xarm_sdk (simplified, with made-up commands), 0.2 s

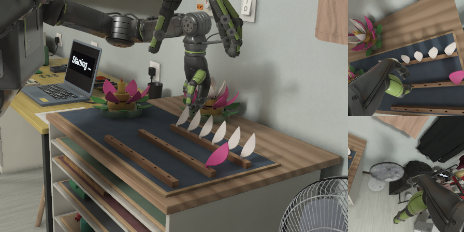R 422 -380 386, 0 -1 -100, 100 0 0, 96, tips 15 -12 123, 21 106 124, 4 106 125, -13 107 122, -28 104 102. L 496 164 141, -34 -44 -83, -49 -67 56, 20, tips 15 -29 124, 24 -64 125, 6 -64 125, -10 -40 66, -22 -39 60. Base. Camera 334 -1085 493, 9 95 -29, 100 -8 4
right.set_servo_cartesian([422.0, -379.9, 386.0, 179.9, 0.4, 90.0])
right.set_gripper_position(850)
right.move_thumb(14.9, -12.0, 123.1)
right.move_index(21.1, 105.6, 124.2)
right.move_middle(3.9, 106.3, 125.3)
right.move_ring(-12.5, 106.7, 121.6)
right.move_little(-28.2, 104.4, 102.2)
left.set_servo_cartesian([495.8, 163.8, 141.1, 145.8, 0.7, -36.8])
left.set_gripper_position(179)
left.move_thumb(14.5, -29.2, 124.1)
left.move_index(23.6, -64.3, 125.0)
left.move_middle(6.4, -64.4, 125.2)
left.move_ring(-10.0, -40.3, 65.8)
left.move_little(-21.7, -39.2, 59.7)
base.move(0.0, 0.0, 0.0)

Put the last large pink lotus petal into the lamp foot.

right.set_servo_cartesian([422.1, -380.1, 386.1, 179.8, 0.4, 90.0])
left.set_servo_cartesian([528.4, 111.4, 134.1, 145.3, 0.3, -45.3])
left.set_gripper_position(180)
left.move_thumb(14.5, -29.3, 124.1)
left.move_index(23.6, -64.2, 125.1)
left.move_middle(6.5, -64.9, 125.3)
left.move_ring(-10.1, -40.4, 65.6)
left.move_little(-21.4, -39.3, 59.8)
base.move(-0.1, 0.1, 0.0)
